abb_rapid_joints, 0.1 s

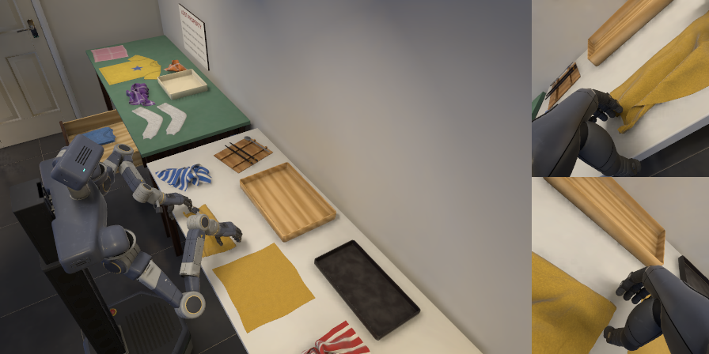R joints 45 53 -74 112 28 -88 45, 502 -143 858, 5 1 -100, 100 5 5, 50, tips 15 14 124, 21 79 125, 4 80 125, -12 80 121, -28 82 109. L joints 54 73 -113 134 17 -84 88, 390 140 827, 14 0 -99, -99 0 -14, 76, tips 15 -1 124, 21 -92 126, 4 -92 125, -12 -93 122, -27 -93 108. Torso joints 486. Base. Camera 109 -1142 2159, 38 65 -66, 86 -50 0
T_ROB_R: MoveAbsJ [45.0,53.0,-73.9,111.8,28.2,-87.7,44.7], vmax, fine, tool0;
T_ROB_R: g_MoveTo 49.9;
T_ROB_R: Set_thumb [15.2,14.3,124.5];
T_ROB_R: Set_index [21.1,78.9,125.3];
T_ROB_R: Set_middle [4.0,79.5,125.2];
T_ROB_R: Set_ring [-12.2,80.3,121.2];
T_ROB_R: Set_little [-27.6,82.2,109.0];
T_ROB_L: MoveAbsJ [54.1,72.6,-112.7,134.1,16.7,-83.7,88.0], vmax, fine, tool0;
T_ROB_L: g_MoveTo 76.1;
T_ROB_L: Set_thumb [14.9,-1.0,124.5];
T_ROB_L: Set_index [21.4,-91.9,125.7];
T_ROB_L: Set_middle [4.0,-92.2,125.4];
T_ROB_L: Set_ring [-12.4,-92.9,121.7];
T_ROB_L: Set_little [-27.2,-92.8,107.9];
Set_torso [486.2];
Set_base [0.0,0.0,0.0];

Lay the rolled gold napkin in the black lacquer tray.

T_ROB_R: g_MoveTo 49.6;
T_ROB_R: Set_thumb [15.4,14.9,124.2];
T_ROB_R: Set_index [20.9,78.6,125.4];
T_ROB_R: Set_middle [4.0,79.6,125.2];
T_ROB_R: Set_ring [-12.2,80.4,121.2];
T_ROB_R: Set_little [-27.7,81.4,109.3];
T_ROB_L: MoveAbsJ [53.9,73.2,-110.8,134.7,18.5,-84.5,87.3], vmax, fine, tool0;
T_ROB_L: g_MoveTo 75.9;
T_ROB_L: Set_thumb [15.0,-1.1,124.5];
T_ROB_L: Set_index [21.3,-92.2,125.6];
T_ROB_L: Set_middle [3.7,-92.4,125.7];
T_ROB_L: Set_ring [-12.5,-93.0,121.8];
T_ROB_L: Set_little [-27.3,-93.7,107.7];
Set_base [0.1,-0.3,0.0];
